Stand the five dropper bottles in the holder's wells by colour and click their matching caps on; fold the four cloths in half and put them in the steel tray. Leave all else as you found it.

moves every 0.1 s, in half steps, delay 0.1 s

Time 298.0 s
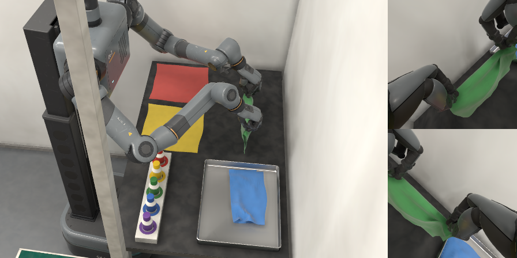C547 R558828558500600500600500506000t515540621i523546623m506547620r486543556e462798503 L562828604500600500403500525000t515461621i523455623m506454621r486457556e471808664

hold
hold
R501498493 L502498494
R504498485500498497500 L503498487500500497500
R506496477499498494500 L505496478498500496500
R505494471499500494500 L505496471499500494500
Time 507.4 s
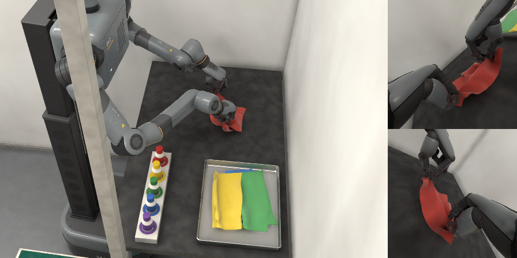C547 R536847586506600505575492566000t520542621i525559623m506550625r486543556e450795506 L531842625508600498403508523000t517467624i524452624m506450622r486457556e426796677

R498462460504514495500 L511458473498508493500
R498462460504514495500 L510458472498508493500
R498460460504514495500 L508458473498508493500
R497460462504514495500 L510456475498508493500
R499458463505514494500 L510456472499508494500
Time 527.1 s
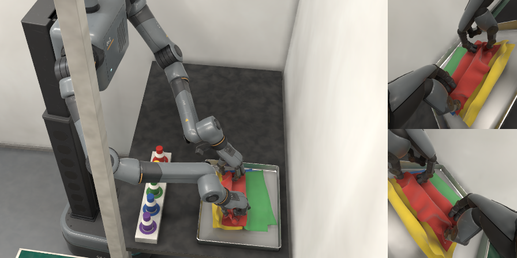C547 R542861485498600500596502527030t517523623i526570625m506570625r487541567e435783478 L541860527501600500409501542030t517476624i526430624m506430624r487460567e480791616

R498502496502514491500 L498502499496486492500
R498502496503516490500 L499502502496484492500
R498502496502516488500 L499504502496484492500e494504495
R500502497500514490500 L500504500496486492500
R500502497502512491500 L500502500498488493500e501498496
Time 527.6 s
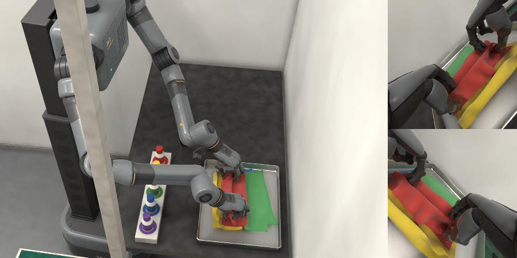C547 R542861484508600501599492514030t517523623i526570625m506570625r487541567e429788480 L542861526508600497405509529030t517476624i526430624m506430624r487460567e477792615

R498502496502510494500 L499504502499490494500
R498502499501508496500 L500502500499494494500e507494498
L498502499498496499500
hold
L500500500500500500500
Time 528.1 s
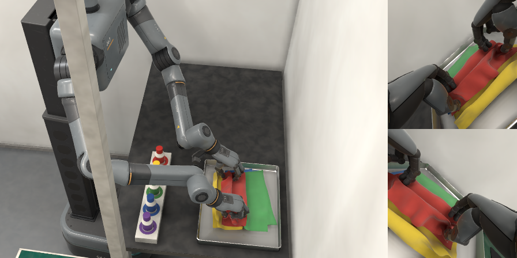C547 R542862483511599501599489508030t517523623i526570625m506570625r487541567e427790482 L542862526512599497403512523030t517476624i526430624m506430624r487460567e478791614

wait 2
R500502500
L502502501
R500502500 L502504501
R500504500 L500504500
L498504499
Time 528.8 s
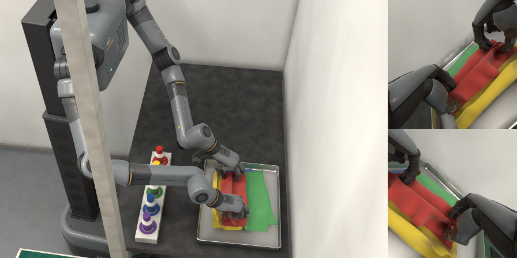C547 R542862483511599501599489508030t517523623i526570625m506570625r487541567e427791482 L542862527512599497403512523030t517476624i526430624m506430624r487460567e478791614

R502502501 L500504500
R502502501 L500504500
R500504500
L500502500
R500502500 L500504500
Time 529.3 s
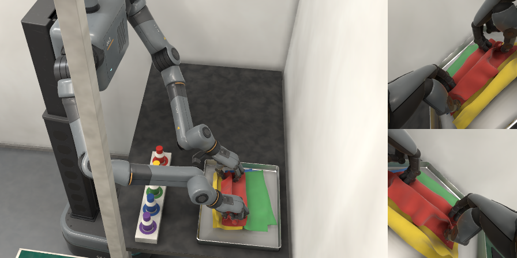C547 R542863483511599501599489508030t517523623i526570625m506570625r487541567e428791483 L542864526512599497403512523029t517476624i526430624m506430624r487460567e478791613

R500504500 L500504500
L500504500
R500502500 L502504501
R503504500 Lt500501500
L502504501
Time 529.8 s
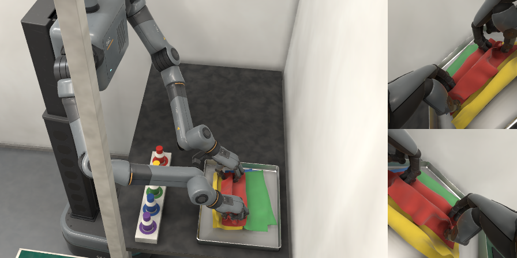C547 R542864483511599501599489508030t517523623i526570625m506570625r487541567e428791483 L542864526512599497403512523029t517476623i526430624m506430624r487460567e478791613

hold
R500500500
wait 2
Lt501501501
R500502500
hold
R500504500
Lt501501500
R501504498
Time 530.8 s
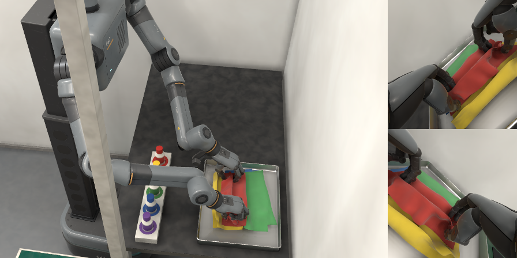C547 R542864483511599501599489508030t517523623i526570625m506570625r487541567e428791483 L542864526512599497403512523029t517476624i526430624m506430624r487460567e478791613

Rt500501501
hold
L500506500
hold
Rm500499500
Rt500498500i500502500m500501500 Lt501504500i500497500m500497500
R504504501t501492500i501509500m500508500 L504504501t501511500i501492500m500492500
R507504501499500502500t501487500i501513500m500512500 L507504501502500501500t501515499i501490500m500490500
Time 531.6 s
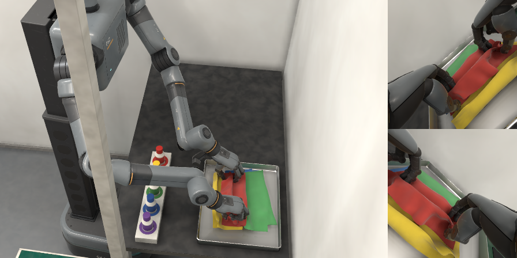C547 R542864483511599501599489508033t517522624i526572625m506572625r487541567e429791483 L542864526512599497404512523034t517478623i526427624m506427624r487460567e478791612

R508504499t501487499i501513499m500513499 L508506499500500503500t501515499
R507504501500500503500t500488499i501509499m500510499 L508506499500500503500t500512499
R507504501m500506500 L508504499t500509500
R507504501500500503500 L506504499502500501500
Rt500505501i500499501m500501501r500500499 L504504501t499496501i500502500m500502500r500500499
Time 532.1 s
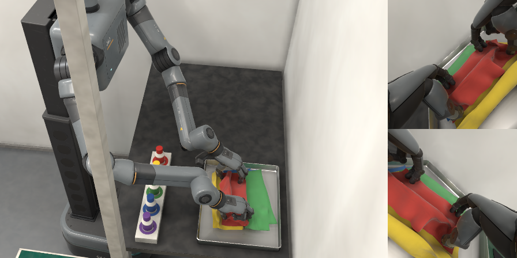C547 R544865484509600501599491508060t517509623i527585624m506585624r487541567e432790484 L544864526509600498403510524054t518491622i527420624m506420624r487460567e478790610

Rt500513500i499494501m500496500r500500498 Lt500488500i500505500m500505499r500500497
R500502500t501521498i499490500m500491499r500500497 Lt500481499i499508500m500508499
Rt502526495i499487499m500488498r500500497 Lr500500497
Rt501517497r500500497 Lt500492500i500505500m500505500r500500497
Rt500506500m500495500r500500497 Lt500498500i500503500m500503500r500500497
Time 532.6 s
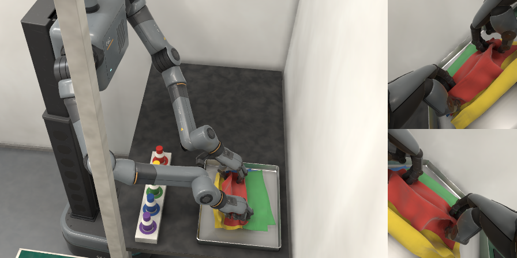C547 R544865483509600501599491508023t518534620i526573624m506574623r487541563e432790484 L544864526509600498403510524031t517475622i526428624m506427623r487460563e478790610

Rt499498502r500500497 Lt500501500r500500497
Rt499497502m500498501r500500497 Lt500501500i500502500m500502500r500500497
Rt499496501i500499501r500500497 L500502500r500499499
Rr500501498 Lt500502501
Rt500497501 Lr500499502
R500502500r500501501 Lm500501501r500500502
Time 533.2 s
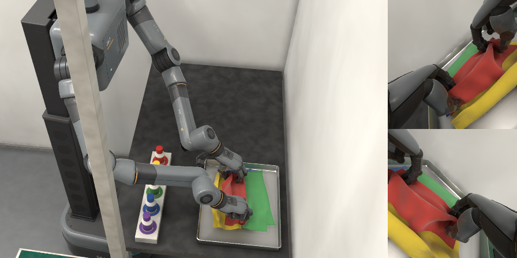C547 R544865484509600501599491508025t517530623i526571625m506572624r487541559e432790484 L544864526510600498403510524030t517476623i526430624m506429624r487459561e478790610

Rt500497501m500500501r500500503 Lt500502501r500500503
R497502500r500499504 L496502502
R493502499r500499504 L493502502r500500502e505502509
R491502498 L490504503r500500502e508500512
R490502497r500500502 L489504504e507498511
R491500498 L492502504m500502500
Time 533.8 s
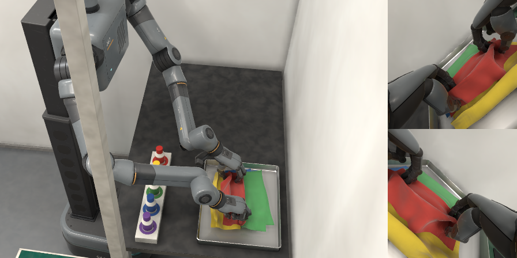C547 R543865484509600500599491508027t517529623i526571625m506572625r487541564e430791483 L543864526510599498403510524030t517476623i526430624m506429625r487459564e480790612

R496498499r500500501 L496500502r500500501
R498496499r500500501 L499498502
R501492498 L499494502t499500500
R500488500 L499490502
R499484502 L500486500
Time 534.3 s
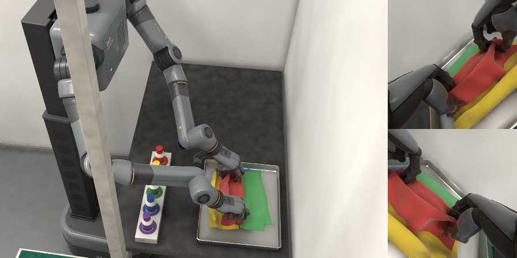C547 R542864483509600500599491508027t517528623i526571625m506572625r487541565e429790483 L542863527510600498403510523030t517477624i526431624m506431625r487459565e480790613

R499488502 L498488499t500503500i500495501m500495500r500501501
Rr500500501 Lt500509500i501490501m500489500
Rt500493500i500503500m500502500r500500502 L500500500i501490500r500500501
Rt500487500i501508500m500507500
Rt500487500i501509500m500508500
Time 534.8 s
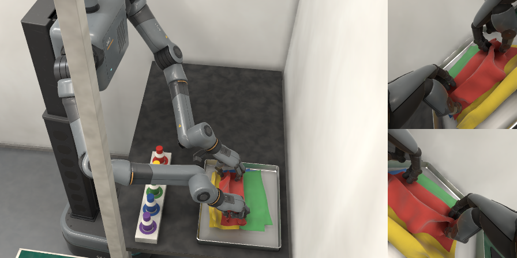C547 R542862483509600501599491508032t517524624i526572625m506573625r487541566e429790482 L542861527510600498403510523047t516485624i526421625m506421625r487460566e480790614

R500500500
hold
L500500500499500502500
R500504500 L499504502
R502508501 L499508502500500503500
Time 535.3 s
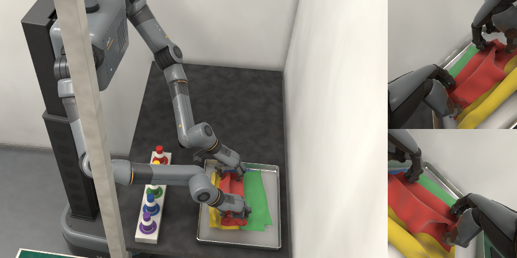C547 R542862483509600501599491508050t517514623i527580625m506580625r487541567e429790482 L542861526509600497403509523049t516486624i527420624m506420625r487460567e480790614

R502508501500500503500 L499510502502500504500
R500506500 L499506502
L500504500500498503500
hold
R500500500
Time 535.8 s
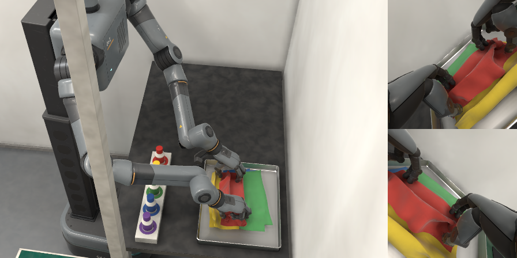C547 R542863483507600501599493508050t517513623i527580625m506580625r487541567e430790482 L542863527506600498403506523049t516486624i527420624m506420625r487460567e480790613

hold
Rt500497500i500503500m500503500 Lt500503500i500498500m500498500
R504500501t500491500i501508500m500510500 L503500500500502500500t500508500i501493500m500492500
R507500501499500502500t500491500i501509500m500512499 L506500499t500513500i501488500m500487500
R507500501m500508500 L507500501t500512500i501489500
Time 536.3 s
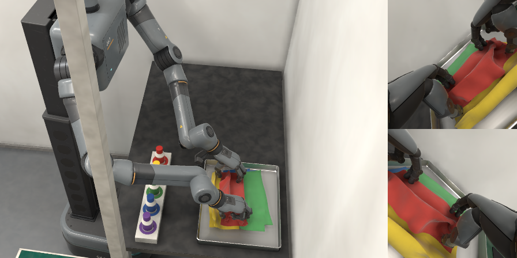C547 R543864483507600500599493508064t517507624i527587625m506588625r487541567e431790483 L542863527506600498403506523063t516493624i527413625m506413625r487460567e480789613

R507500501500500503500m500502500 L507500498
R507500501 L507500498e508492496
R507500501 L507498498e512490497
R507500501499500502500m500499500 L507498501502500501500m500499500e512490497
R507500501 L506500499e508490496
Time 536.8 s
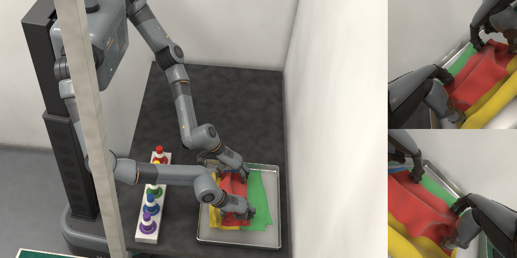C547 R545864483506600500600494508069t517504623i527589625m506590625r487541567e433790483 L544863526506600498403506524077t516501624i528407625m506407625r487460567e482788612

R506500502 L507500501
R504500501 L506500499499500502500
R504500501
L501500498e507494498
hold
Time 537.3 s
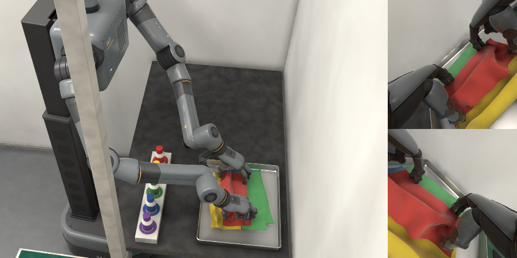C547 R546864484505600500600495508069t517504623i527589625m506590625r487541567e435789484 L545863526505600498403505524078t516501624i528407625m506406625r487460567e483786611

hold
hold
L496496502499504492500t501497500i500504500m500503500
L492492501497506482500t501492500i499510500m500508500
L487492500495508481500t500489500i499513500m500512500
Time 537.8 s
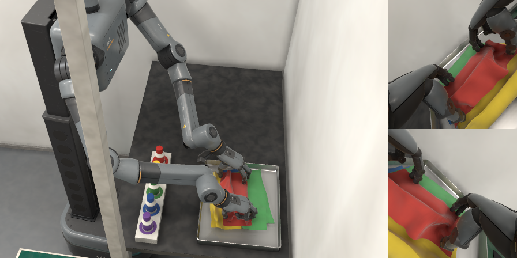C547 R546864484505600500600495508069t517504623i527589625m506590625r487541567e435789484 L545862526512599497404512526071t517498624i527411625m506409625r487460567e484787613

L486494499495510483500t500489500i499506500m500512500
L489498501496510489500t500496500i500505500m500505500
L490500500498508493500t500497500i500503500m500503500
L493502502501508498500t500497500
L493502499500508503500
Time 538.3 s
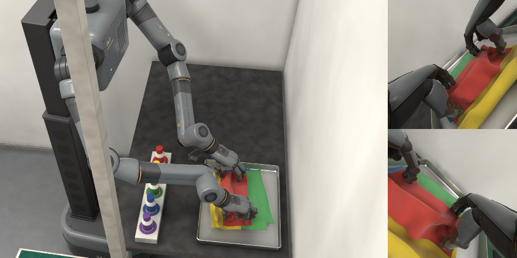C547 R546864484505600500600495508069t517504623i527589625m506590625r487541567e435789484 L542862526520598493408521534051t517488624i527421625m506420625r487460567e484789618

L497504500502506507500t500496500i500503500m500503499
L499506502504502511500t500499500i500501500m500501500
L503504500506500515500i500499500
L503504500506500515500i500499500m500499500
L501502498504500511500
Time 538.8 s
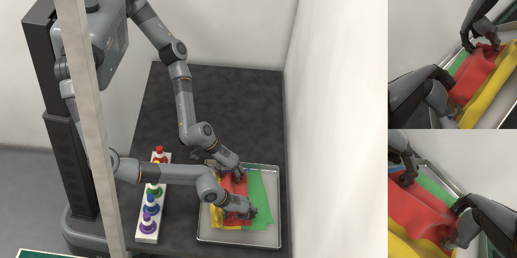C547 R546864484505600500600495508069t517504623i527589625m506590625r487541567e435789484 L542863526510599497407510536048t517486624i526421625m506421625r487460567e485787617

L501502498502500507500
L500500500502500504500
hold
hold
hold
Ri500500501 L504500501t500505500i501494500m500494500
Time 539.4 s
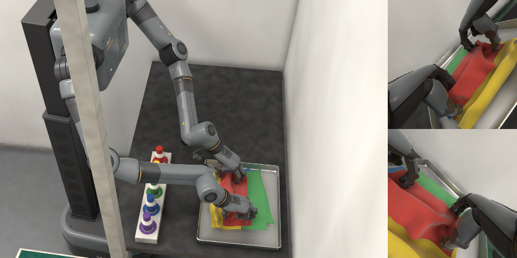C547 R546864484505600500600495508069t517504623i527589625m506590625r487541567e435789484 L541863526506600498407506536048t517486624i526421625m506421625r487460567e485787616

L509500502499500502500t500511500i501489500m500489500
L509500502t500512500i501488500m500489500
L509500502t500508500i501493500
Ri500500499 L507500501m500497500
L506500502502500501500
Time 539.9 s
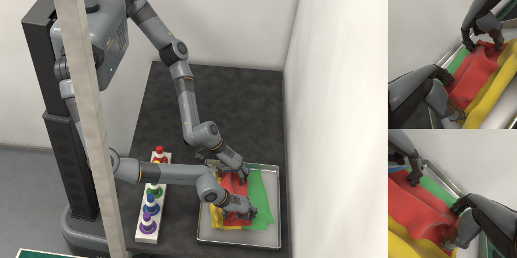C547 R546864484505600500600495508069t517504623i527589625m506590625r487541567e435789484 L544863526505600498407506537072t517498624i528409625m506409625r487460567e485786615

L506500502
L506498502
hold
L502500501
hold
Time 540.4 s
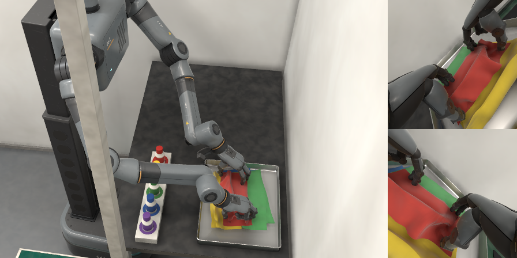C547 R546864484505600500600495508069t517504623i527589625m506590625r487541567e435789484 L545863527505600498407505536073t517498624i528409625m506409625r487460567e486786615

hold
R500494500t500503500i500497500m500497500 L500494500t500498500i500503500m500503500e508494503
R500486500t500509500i499491500m500492500 L500488500t500493500i499508500m500508500
R500478500t500503500i500498500m500495500 L502480501t500489500i499511500m500511500
R500472500t500512500i500495500m500495500r500500498 L500474500i500505500m500505500
R501466496501500498500t501522497i499490499m500491498r500500497 L503466502498500499500t500497500i500504500m500504500
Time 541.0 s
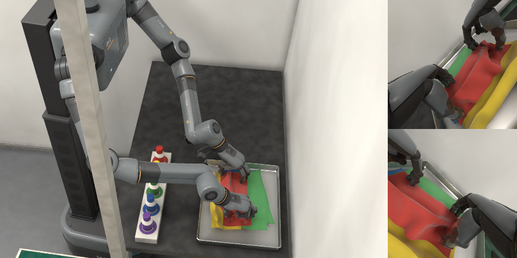C547 R546860484505600500600495508058t517509624i527584625m506584625r487541567e434789482 L545860526505600498407505536056t517490624i527418625m506417625r487460567e488785617

R506464492501500496500t500503500i500495500m500495500r500499500 L505460507t500498500
R510464490501500496500t500499500m500498500 L507458508500500497500t500493499i500505499m500505499r500500499
R512466489501500493500t499493501i500501500m500500501r500500502 L508460509498500496500t500500499i500501500m500501500r500501500
R510470490501500493500i500499500 L508464509498500496500t500496500i500502500m500502500r500501500
R506476492501500496500t500499500 L507470508500500497500t500502500i500498500m500499500r500500501e513490518
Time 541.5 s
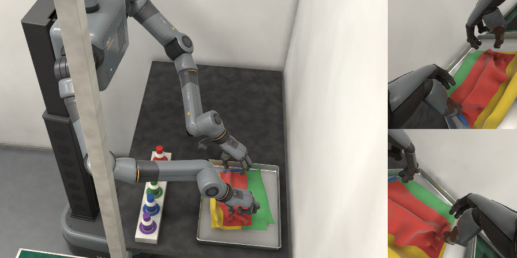C547 R548851481509600501599491508045t517517623i526579625m506579624r487540567e433787480 L547850528507600497407508536046t517484623i526422624m506421624r487460566e491784622

R506480492501500496500 L505476507500500497500i500499500m500499500
R506484492 L503480505t500502500
R505488497500500497500 L503486505
R504492498 L503490502498500499500
R500496500
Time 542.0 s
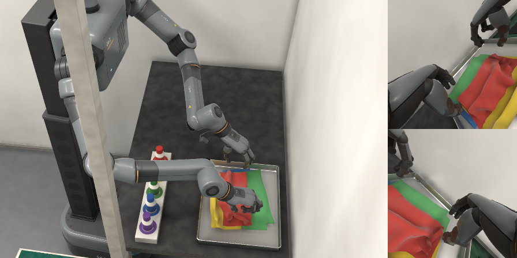C547 R550846479513599501599487508045t517516623i526577624m506578624r487540567e433785478 L548844530509600496407510536049t517486623i527420624m506420624r487460567e493782626

hold
hold
hold
R503502500498498499500t500505500i500495500m500495500
R507502501497494498500
R512502502492492497500m500495500
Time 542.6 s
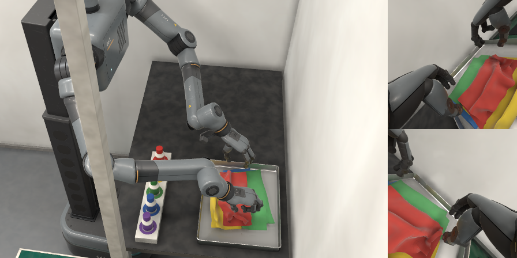C547 R551846479514599500599486509040t517518623i526575624m506575625r487540567e433785478 L548843530510599496407510536050t517486623i527420625m506420624r487460567e493782626

R514502501488490496500t500504500i500496500m500495500
R517504501487484494500i500496500m500496500
R520508501485482493500t500503500
R526508500482480493500t500502500i500499500r500500499
R524508502481478492500t501508499i500497500m500496499r500500497
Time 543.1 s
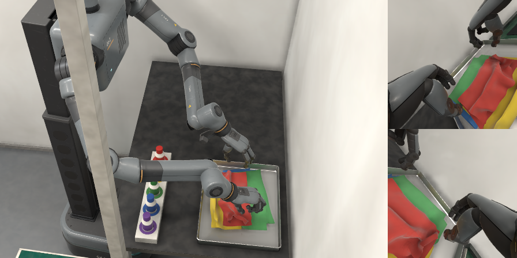C547 R556848479519598491596484524029t517523623i526569624m506569624r487540567e438783479 L548843530510599496407510536050t517486623i527420625m506420624r487460567e493782626

R527506501481478492500t500501500i500499500m500499500r500499500
R526508500481478492500t500505499i500497499m500497499r500500499
R524508502481478492500t499497500i500501500m500502500r500500502
R524510502481478492500
R527508501481478492500t500497501m500502501r500500501
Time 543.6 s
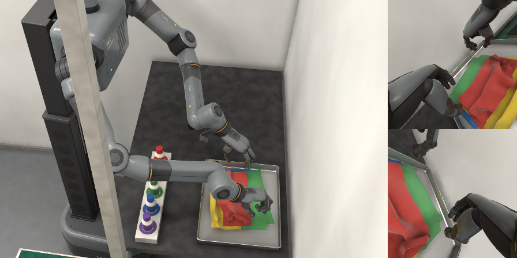C547 R563850479529593478587484547024t517527623i525567624m506568624r487540566e446780480 L548843530510599496407510536050t517486623i527420625m506420624r487460567e493782626

R526510500481478492500
R523516500485482493500
R520524501488486496500
R516532500492492497500
R513536500
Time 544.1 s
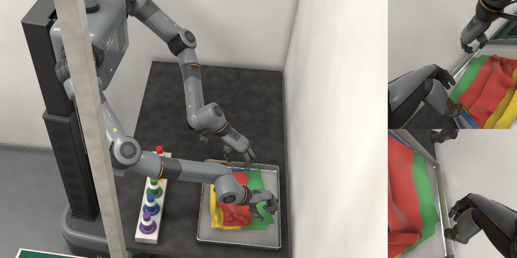C547 R570854478539587470576487563027t517525624i525568624m506569625r487540567e455776483 L548843530510599496407510536050t517486623i527420625m506420624r487460567e493782626

R511532499
R508526499
R504520501
R504512501
R502506501
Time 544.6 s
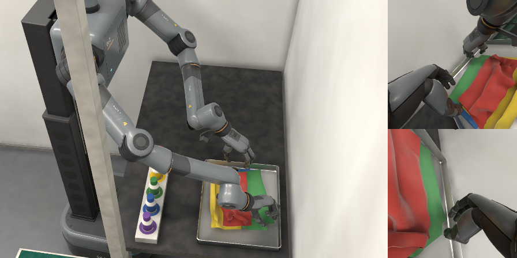C547 R572862478540587470576487564027t517525624i525568624m506569625r487540567e461776489 L548843530509599496407510536050t517486623i527420625m506420624r487460567e493782626

hold
hold
hold
R501502498
R501504498
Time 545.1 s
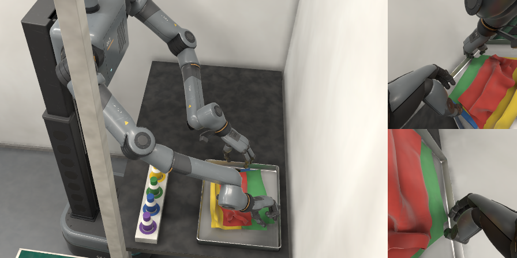C547 R573863478540587470576487564027t517525624i525568624m506569625r487540567e463776492 L548843530510599496407510536050t517486623i527420625m506420624r487460567e493782626

R501506498
R502508497
R501508498
R500504500
hold
